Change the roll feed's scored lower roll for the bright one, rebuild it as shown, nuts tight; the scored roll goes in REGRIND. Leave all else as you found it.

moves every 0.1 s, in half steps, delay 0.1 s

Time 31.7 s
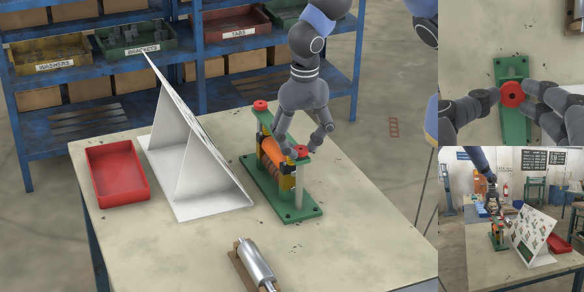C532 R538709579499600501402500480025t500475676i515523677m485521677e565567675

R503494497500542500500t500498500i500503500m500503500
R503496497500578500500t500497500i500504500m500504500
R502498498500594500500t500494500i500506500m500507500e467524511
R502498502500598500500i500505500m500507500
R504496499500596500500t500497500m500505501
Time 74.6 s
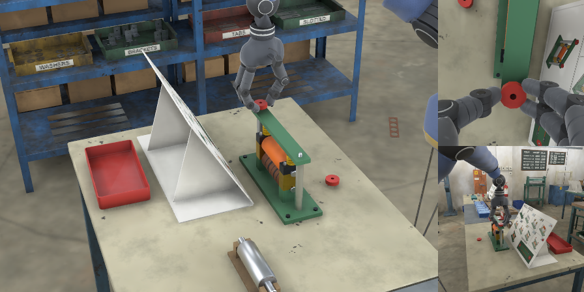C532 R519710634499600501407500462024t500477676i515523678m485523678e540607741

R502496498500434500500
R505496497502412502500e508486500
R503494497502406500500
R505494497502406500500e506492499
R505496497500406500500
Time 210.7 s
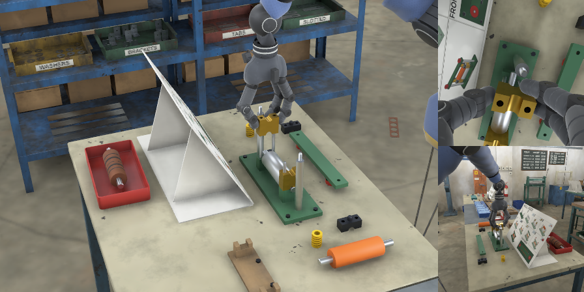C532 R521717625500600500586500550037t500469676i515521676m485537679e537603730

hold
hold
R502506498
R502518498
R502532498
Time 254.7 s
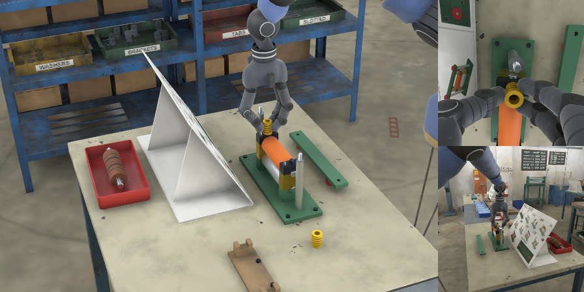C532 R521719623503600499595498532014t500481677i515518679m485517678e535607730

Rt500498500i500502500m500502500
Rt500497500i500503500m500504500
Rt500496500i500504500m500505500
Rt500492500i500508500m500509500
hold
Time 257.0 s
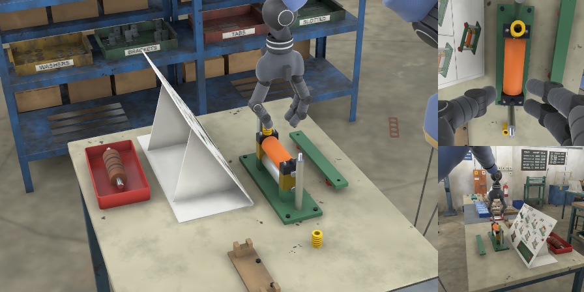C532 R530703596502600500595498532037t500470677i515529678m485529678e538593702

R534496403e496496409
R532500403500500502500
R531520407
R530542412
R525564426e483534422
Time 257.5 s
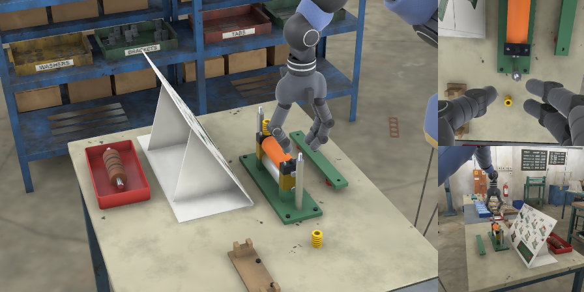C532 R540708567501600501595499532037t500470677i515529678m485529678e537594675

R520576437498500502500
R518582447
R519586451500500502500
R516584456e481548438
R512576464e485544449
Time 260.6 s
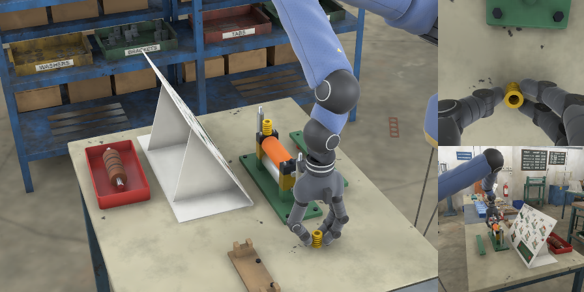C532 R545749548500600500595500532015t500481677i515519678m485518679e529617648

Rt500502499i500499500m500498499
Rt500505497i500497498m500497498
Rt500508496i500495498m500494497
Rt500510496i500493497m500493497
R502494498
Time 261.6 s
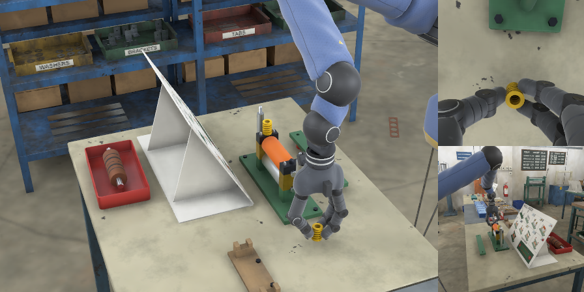C532 R545741550499600500595501532012t500483676i515518678m485517678e531610653

R491412541e516450555
R492410543
R490410545
R490412545
R489414547502500500500e525458555
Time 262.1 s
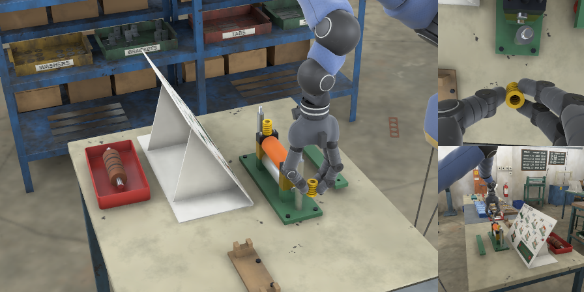C532 R542717562499600500595501532012t500483676i515518678m485517678e536597671

R491428541e524462548
R491444539
R487464550
R485484564
R482500570
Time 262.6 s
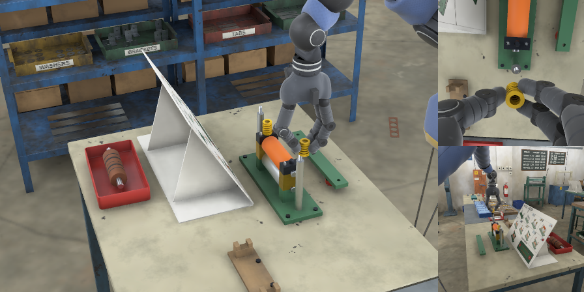C532 R538702575499600500595501532012t500483676i515518678m485517678e539591687

R483514566e493512558
R490534545e488518536
R496552526
R500548510
R502532502
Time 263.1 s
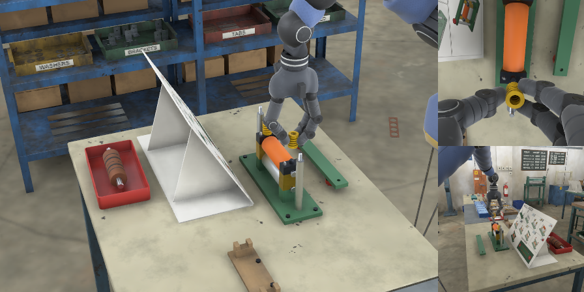C532 R534712588499600500595500532012t500483676i515518678m485517678e535596695

R504512499
hold
hold
hold
R500506500497498495500
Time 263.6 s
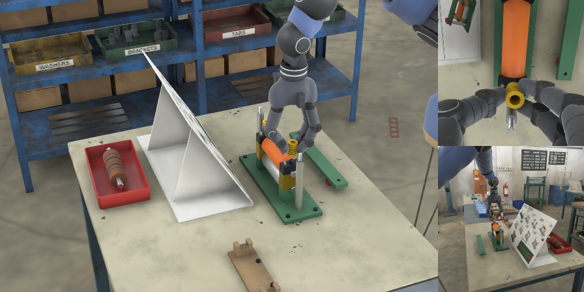C532 R534714589499600500595501532012t500483676i515518678m485517678e534597695

R498514500494498490500
R498516502495500493500
R502512500
R505510497
R505510497
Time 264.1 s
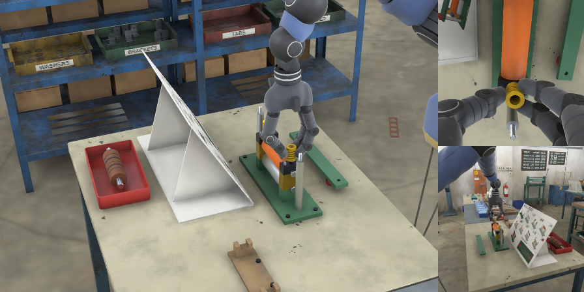C532 R534718589504600498595497533012t500483676i515518678m485517678e531602698

hold
hold
hold
hold
Rt500506498i500495499m500494498
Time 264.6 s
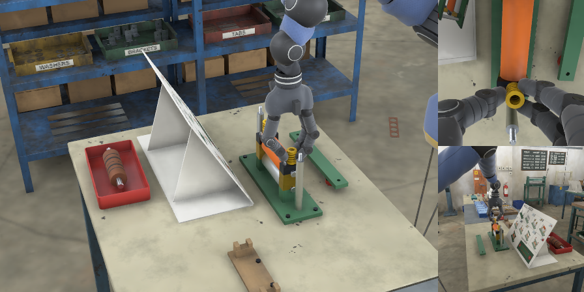C532 R534719589504600498595497533012t500483676i515518678m485517678e531603698

Rt500502499i500498499m500498499
Rt500499500i500501500m500501500
Rt500498500i500502500m500502500
Rt500497500i500503500m500503500
Rt500496500i500504500m500504500
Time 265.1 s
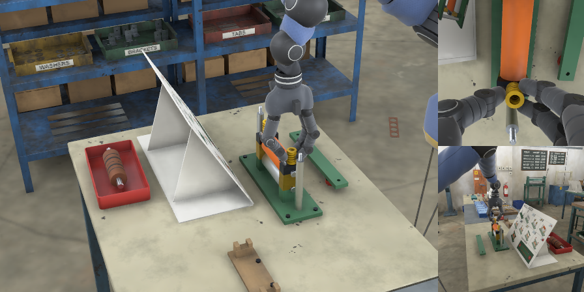C532 R534719589504600498595497533017t500480677i515521678m485520678e531602698

Rt500490500i500509500m500509500
Rt500492500i500506500m500507500
hold
hold
hold
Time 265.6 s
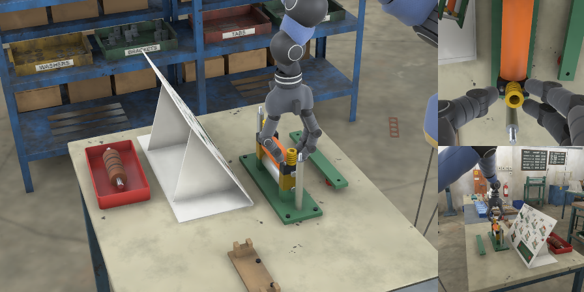C532 R534719589504600498595497533034t500471677i515528678m485527678e531602698

hold
R502486498t500492500i500508500m500508500
R502472498e509486506
R504454499e516478510
R507444504e518476512
R513454517
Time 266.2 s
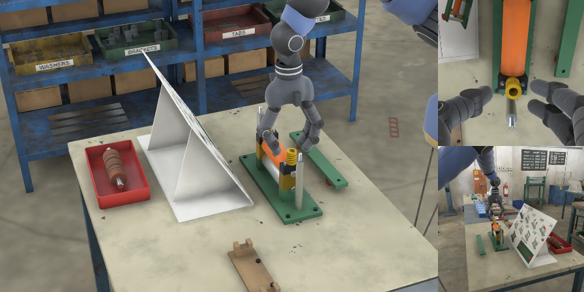C532 R534709589504600497595497533049t500464677i515535678m485535678e534598699

R523472536
R534496557502500502500
R543516573e506508563
R546534576502500502500
R545542574
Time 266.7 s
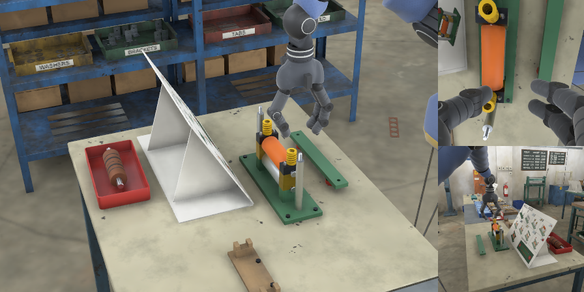C532 R543712605502600498595499532050t500463677i515535678m485535678e536598714

R543550571504500501500
R542556569e492532545
R538564560503500503500e489530539
R535568555e485536529
R529568545e481542522
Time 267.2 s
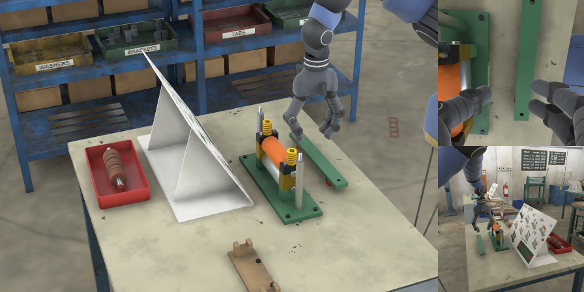C532 R553731625500600500595500532050t500463677i515536678m485535678e534606725

R523564534502500500500e479540512
R514550520e483530502
R508532508
R506512501
hold
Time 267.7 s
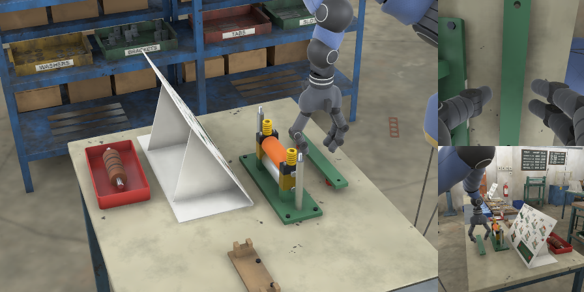C532 R556741629499600500595500532050t500463677i515536678m485535678e530612725

hold
R502506500
R502516500
R502528500
R502534498
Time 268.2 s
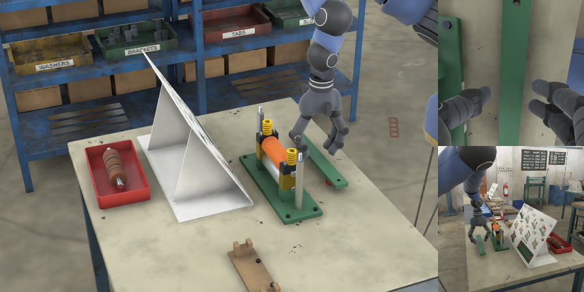C532 R556745629500600500595500532050t500463677i515536678m485535678e528615724

R504528499
R502516500
R504506501
hold
R502498498
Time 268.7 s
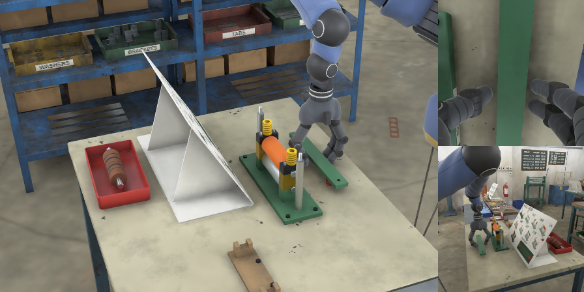C532 R556750629500600500595500532050t500463677i515536678m485535678e526618723

hold
Rt500505500i500496500m500495500
Rt500513500i500488500m500487500
Ri500488500
Rt500511500i500488500m500488500
Rt500506498i500497499m500495498
Rt500517493i500489496m500486495
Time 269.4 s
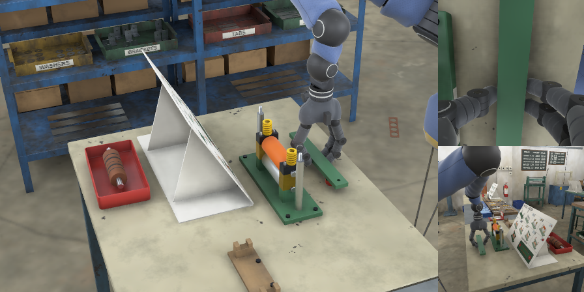C532 R556749629499600500595500532032t500472678i515527679m485527680e526618723

Rt500528487i500480492m500478491
Rt500531485i500478491m500475490
R502494498t500531486i500476491m500473490
R502484498
R502470498e513482513
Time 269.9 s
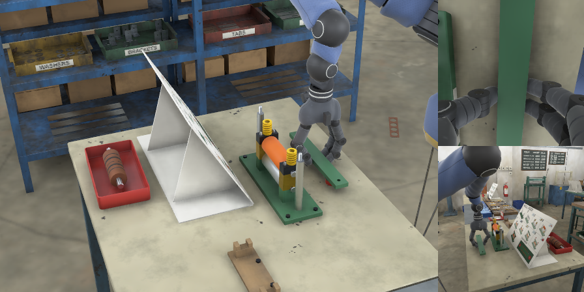C532 R556749629500600500595500532029t500474676i515526678m485526679e526618723

R499446496
R494424490
R483404484e534460522
R475400476e534456514
R466406468e528460502
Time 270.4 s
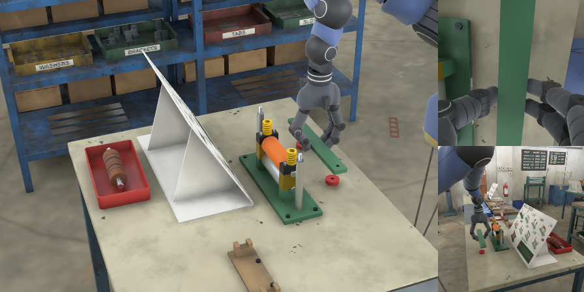C532 R553732626499600500595501532029t500474676i515526678m485526679e534607727

R459414462e522466493
R452420456e516470483
R449426454e512472474
R447434453e507476467
R445444451e504480462
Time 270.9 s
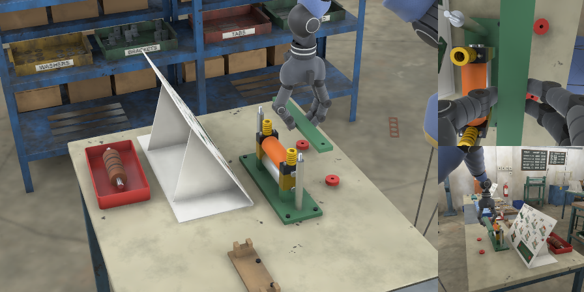C532 R540712615500600500595500532029t500475676i515526678m485526679e538598721

R452460456e502486464
R462476467e498494471
R478494481e494502482
R492506490e492508490
R501504496e493508496
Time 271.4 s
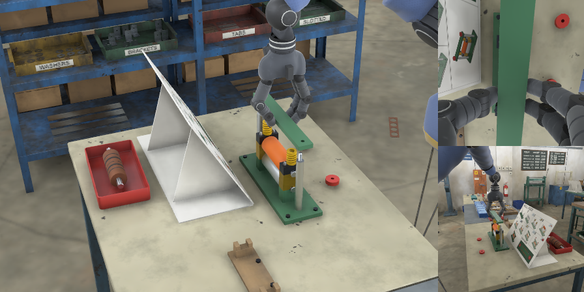C532 R529707606500600501595500532029t500474676i515526678m485526679e537597714

R504496499500500502500e498504502
Re500502502
hold
R502494498
R500500498
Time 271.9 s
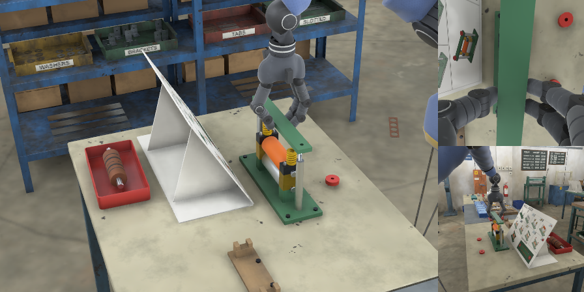C532 R529708606499600500595501532029t500474676i515526678m485526679e537597714

R500506500498500500500
R500506500
R502506500
R504504499
R504502499
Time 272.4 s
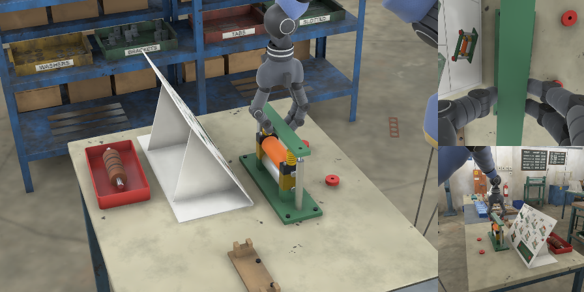C532 R528712606500600500595501532029t500475676i515526678m485526679e535599714

hold
hold
hold
hold
R502500498
R502506498
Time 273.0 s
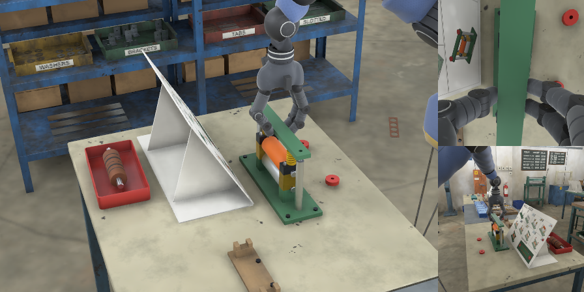C532 R528714606499600499595501532029t500475676i515526678m485526679e535600714

R502510498
R504508499e496506499
Re498504500
R504494499
hold
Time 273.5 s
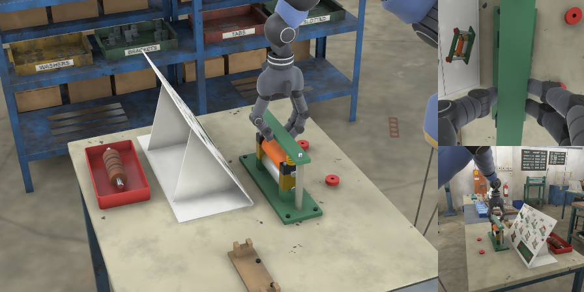C532 R528716606499600500595501532029t500475676i515526678m485526679e534601713

hold
R502500500t500516494i500487496m500486495
Rt500499500i500499500m500499500
Rt500498500i500501500m500501500
Rt500498500i500503500m500503500
Rt500497500i500504500m500504500
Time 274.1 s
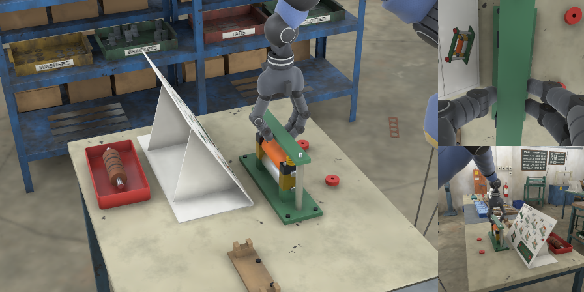C532 R528716606500600499595501532035t500472677i515528678m485529679e534602713

Rt500493500i500507500m500507500
hold
R504496499i500503500m500503500
Rm500500499
hold
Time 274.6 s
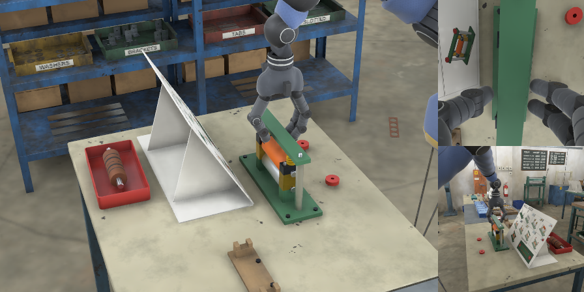C532 R528716606499600499595501532047t500465677i515535678m485534679e534602713

hold
hold
R502486498
R502470498
R504452499e517478506
R508444500500496500500e521474507
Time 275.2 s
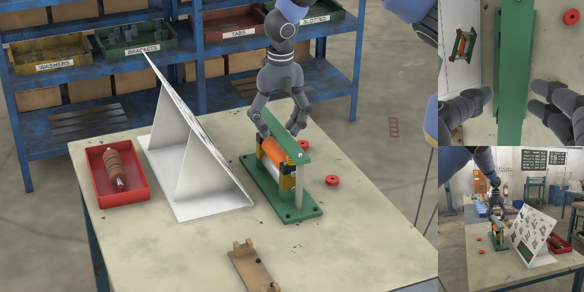C532 R528709606499600499594501533047t500465677i515535678m485534678e536599714

R529454498500490500500e517480506
R551476499502486500500e512486503
R574496500502480500500e508490500
R590510500502474500500e503494497
R586526499500474500500e495502493
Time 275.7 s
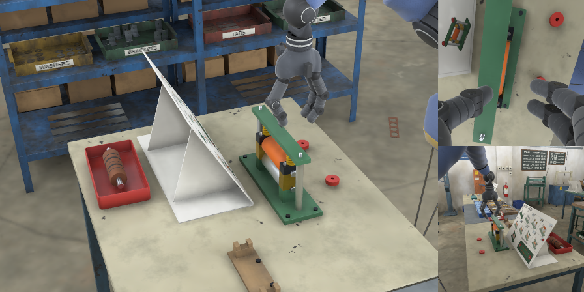C532 R546706606498600500587501549047t500465677i515535678m485534678e540594714

R572540500500476498500e489510487
R560560499500476498500e478522481
R552576497500474498500e471532473
R541588499500472500500e464540467
R531592501500472500500e460546466
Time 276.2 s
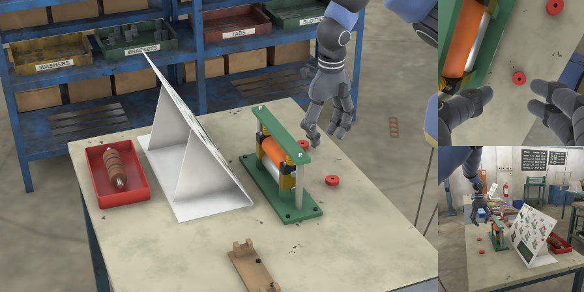C532 R560727606498600501572501569047t500465677i515535678m485534678e535598706

R523590499500474500500e460548466
R516582500500478500500e466546470
R510558500500484500500e473536484
R506532499498490500500e483526494
R504514499
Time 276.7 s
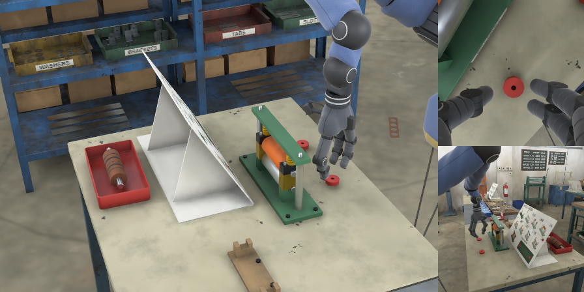C532 R562744606499600500560500580047t500465677i515535678m485534678e527608697

R504502501500498500500
hold
hold
R504506499t500501500i500499500
R504514499i500498500m500499500
